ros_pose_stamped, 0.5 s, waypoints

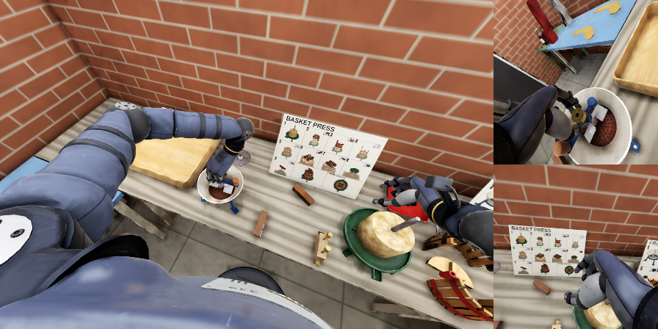R 450 -270 1099, 18 47 -87, 93 -37 0, 27, tips 15 18 125, 15 76 125, 6 44 74, -10 40 66, -21 39 60. L 454 234 953, 0 0 -100, 81 -59 0, 22, tips 14 -30 124, 24 -68 125, 6 -67 125, -10 -40 62, -21 -39 56. Base. Head 17 55. Camera 119 21 1569, 55 17 -82, 29 -96 0
right_pose: {position: {x: 0.4496, y: -0.2695, z: 1.0992}, orientation: {x: -0.800, y: -0.542, z: -0.214, w: 0.146}}
right_gripper: {position: 0.0269}
right_thumb: {thumb_x: 0.0151, thumb_y: 0.0179, thumb_z: 0.1246}
right_index: {index_x: 0.0148, index_y: 0.0761, index_z: 0.1253}
right_middle: {middle_x: 0.0062, middle_y: 0.0435, middle_z: 0.0742}
right_ring: {ring_x: -0.0096, ring_y: 0.0400, ring_z: 0.0662}
right_little: {little_x: -0.0213, little_y: 0.0392, little_z: 0.0598}
left_pose: {position: {x: 0.4539, y: 0.2341, z: 0.9526}, orientation: {x: -0.891, y: -0.453, z: -0.001, w: 0.002}}
left_gripper: {position: 0.0225}
left_thumb: {thumb_x: 0.0142, thumb_y: -0.0298, thumb_z: 0.1237}
left_index: {index_x: 0.0237, index_y: -0.0681, index_z: 0.1253}
left_middle: {middle_x: 0.0056, middle_y: -0.0666, middle_z: 0.1245}
left_ring: {ring_x: -0.0097, ring_y: -0.0399, ring_z: 0.0618}
left_little: {little_x: -0.0208, little_y: -0.0392, little_z: 0.0557}
base: {forward: 0.0000, left: 0.0000, turn_left: 0.000}
head: {pan: 0.297, tilt: 0.959}

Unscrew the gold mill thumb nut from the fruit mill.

right_pose: {position: {x: 0.4495, y: -0.2692, z: 1.0993}, orientation: {x: -0.800, y: -0.542, z: -0.214, w: 0.146}}
right_gripper: {position: 0.0272}
right_thumb: {thumb_x: 0.0152, thumb_y: 0.0177, thumb_z: 0.1247}
right_index: {index_x: 0.0147, index_y: 0.0761, index_z: 0.1252}
right_middle: {middle_x: 0.0061, middle_y: 0.0433, middle_z: 0.0747}
right_ring: {ring_x: -0.0096, ring_y: 0.0399, ring_z: 0.0655}
right_little: {little_x: -0.0210, little_y: 0.0387, little_z: 0.0592}
left_pose: {position: {x: 0.4542, y: 0.2363, z: 0.9524}, orientation: {x: -0.621, y: -0.784, z: 0.000, w: 0.000}}
left_gripper: {position: 0.0067}
left_thumb: {thumb_x: 0.0211, thumb_y: -0.0659, thumb_z: 0.1066}
left_index: {index_x: 0.0216, index_y: -0.0471, index_z: 0.1180}
left_middle: {middle_x: 0.0054, middle_y: -0.0492, middle_z: 0.1173}
left_ring: {ring_x: -0.0097, ring_y: -0.0407, ring_z: 0.0571}
left_little: {little_x: -0.0211, little_y: -0.0402, little_z: 0.0524}
